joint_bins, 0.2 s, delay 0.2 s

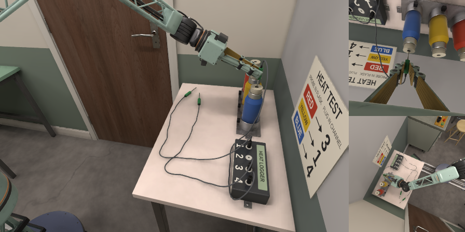R joints -43 60 70 -95 38 120, 1042 659 307, 88 -2 -47, 1 100 -1, 17. Torso joints 257. Camera 945 -158 731, -24 73 -64, 96 26 -7

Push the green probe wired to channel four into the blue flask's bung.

129 131 128 126 125 131 0 128
